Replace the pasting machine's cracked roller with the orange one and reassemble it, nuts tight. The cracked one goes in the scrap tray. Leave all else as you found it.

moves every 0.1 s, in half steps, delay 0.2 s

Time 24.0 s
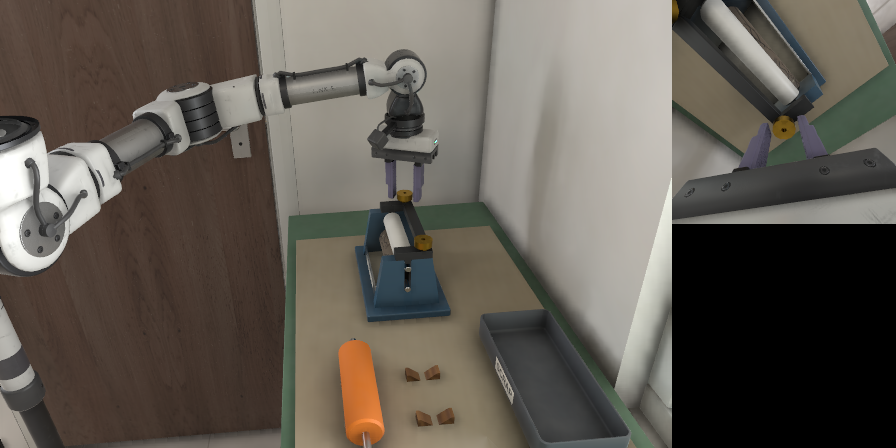C529 R524612480500600500414500551038e435562468

R500500500501608502500e502496499
R500498500501608502500
R500498500503610501500
R500502500501610502500e496500500
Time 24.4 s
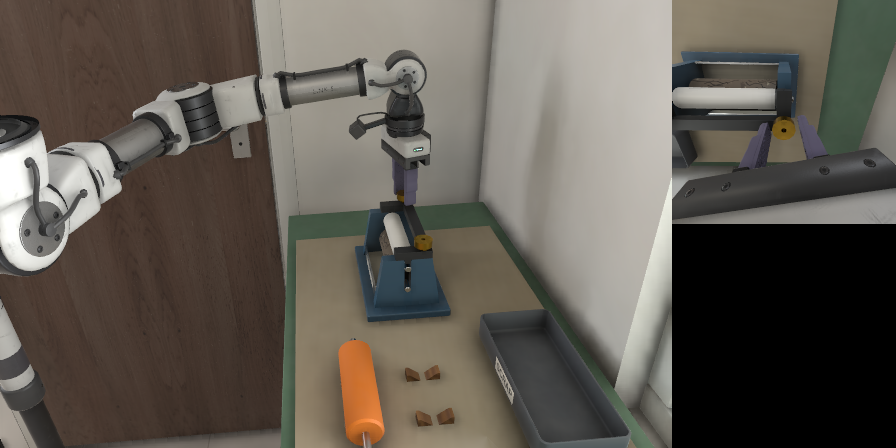C529 R524612480500600500478500598038e435562468

R500500500501608502500
R500498500503608501500
R500500500503610501500e498500501
R500500500501610502500
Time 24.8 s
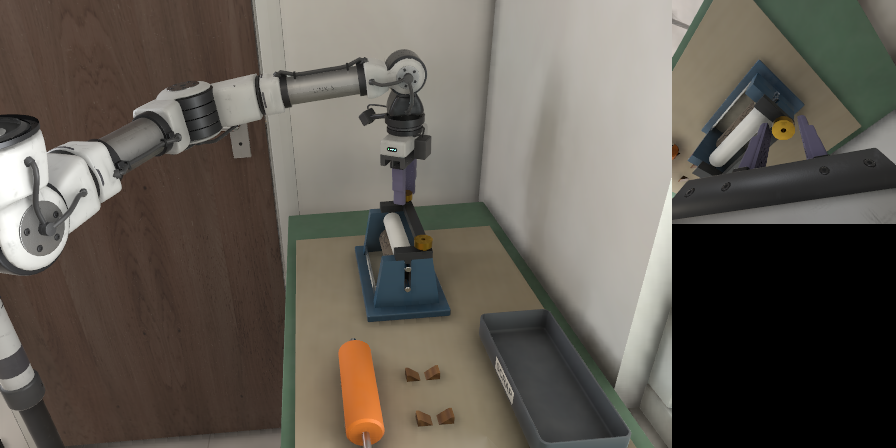C529 R524612480500600500556500583038e435562468

R500500500501608502500e502494499
R500502500501608502500
R500500500501610502500
R500500500500606500500e496500502
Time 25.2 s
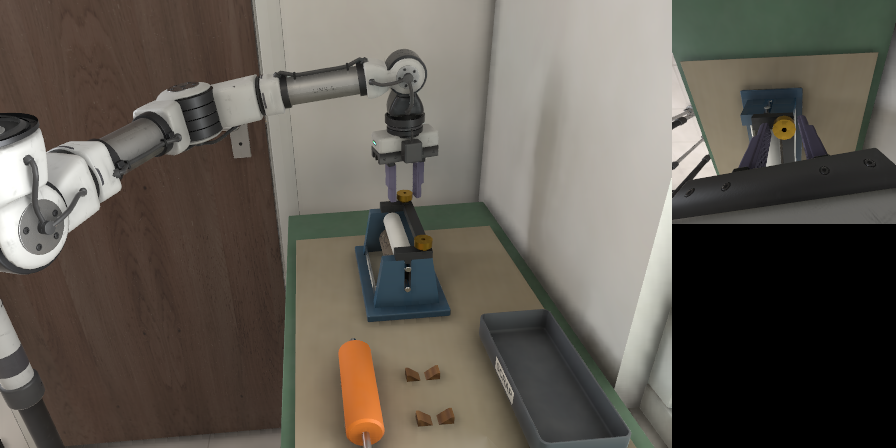C529 R524612480500600500599500516038e435562468

R500500500500586500500
R500500500502562499480
R500502500500534500500
hold
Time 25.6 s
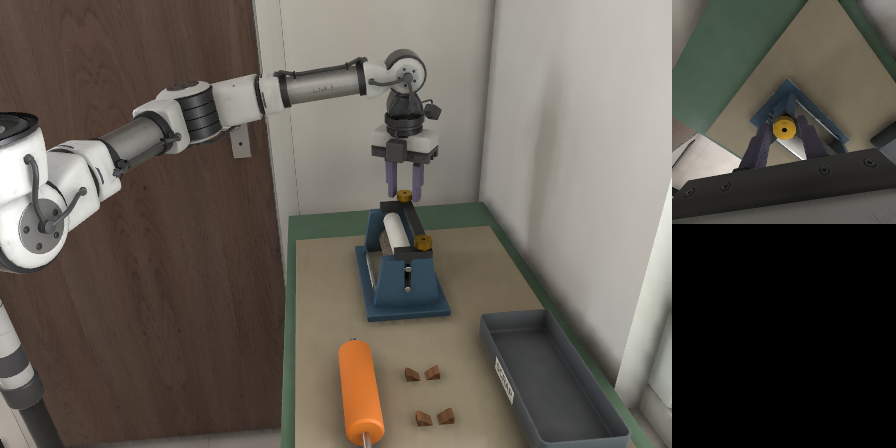C529 R524612480500600500583500444038e435562468

hold
hold
hold
hold
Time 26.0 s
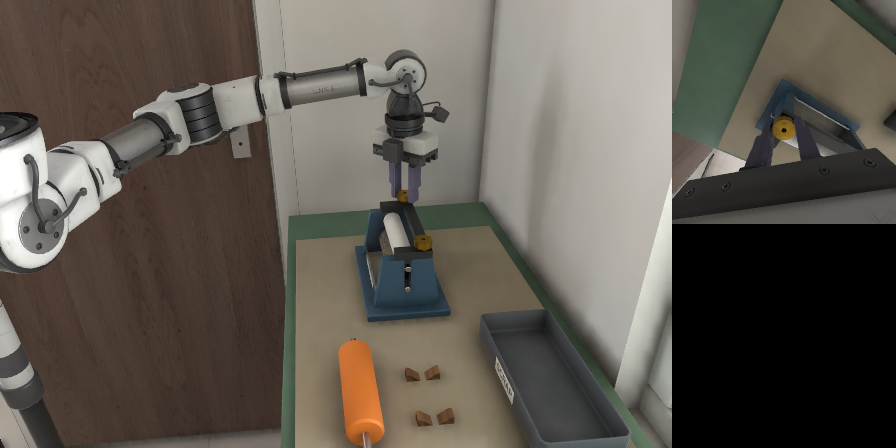C529 R524612480500600500574499432028e435563468

R500500500500486500500
R500498500500466500500
R500498500500434500500e502496499
R500498500500406500500
R500498500499394498500e500492500
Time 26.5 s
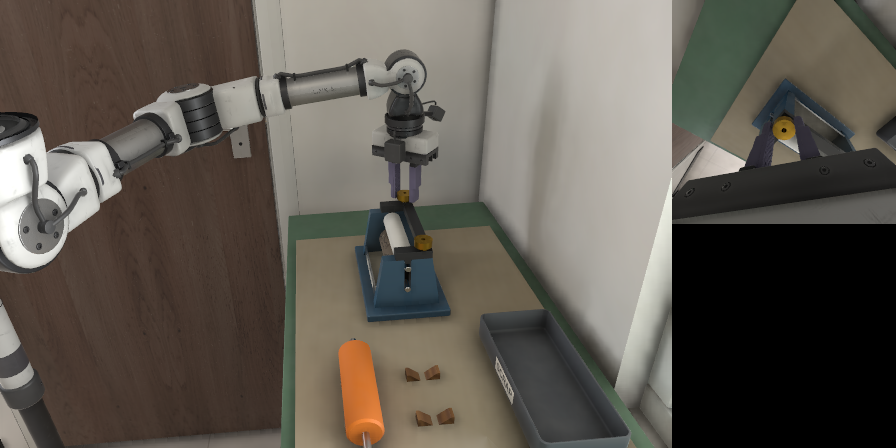C529 R524612480500600500585500447028e435563468

R500498500499392498500
R500498500499390498500
R500498500498390496500e501500502
R500498500498392496500
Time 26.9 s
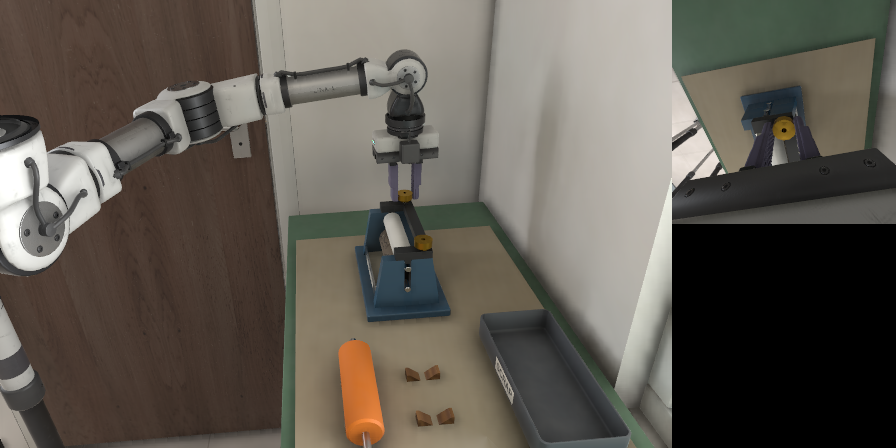C529 R524612480499600500597501522028e436562468

R500498500498392496500e496496502
R500498500498390496500
R500498500499390498500
R500498500499390498500e498498501
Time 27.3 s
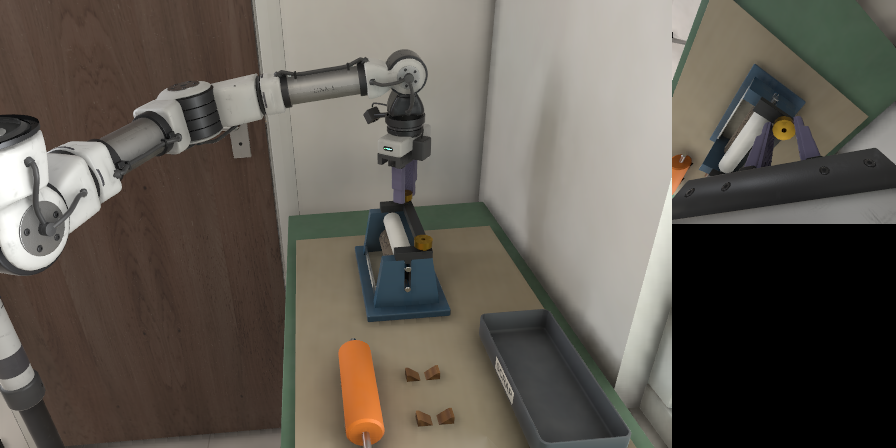C529 R524612480499600500551500586028e436562468

R503498501499390498500
R501498502499390498500e500496500
R501498502500390496500
R501498502498392496500e496496502
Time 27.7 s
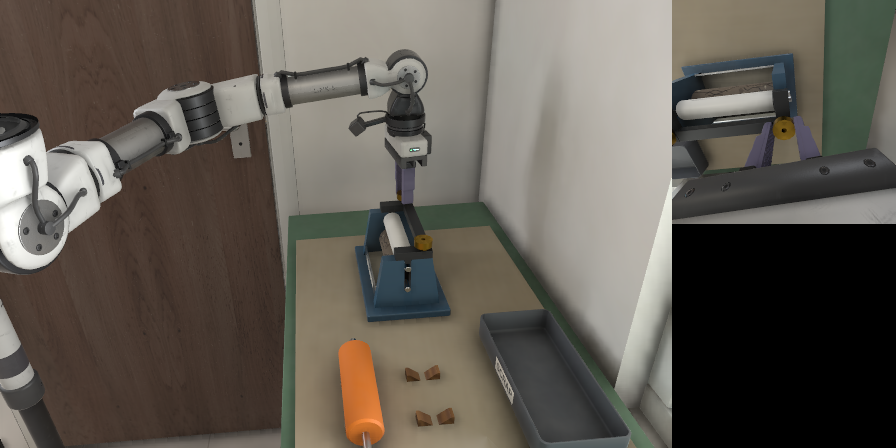C529 R524612480499600500471500596028e436562468

R501498502499392498500
R501498502499390498500
R501498502498390496500e496500502
R501498502498390496500
